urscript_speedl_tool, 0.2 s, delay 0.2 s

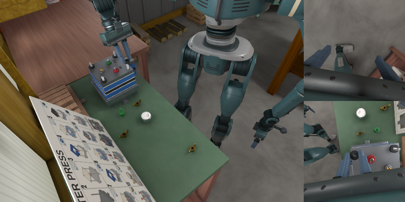R -137 478 643, 22 94 -26, -76 0 -65, 21. L 521 1037 582, 0 100 1, -61 1 -80, 110. Camera 1533, -5 75 65, 100 7 0

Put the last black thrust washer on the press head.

speedl(in_tool([-0.010, 0.002, 0.020, 0.00, 0.00, 0.00]), a=5) # right
rq_move(255) # right
speedl(in_tool([0.000, 0.000, 0.000, 0.00, 0.00, 0.00]), a=5) # left
rq_move(0) # left
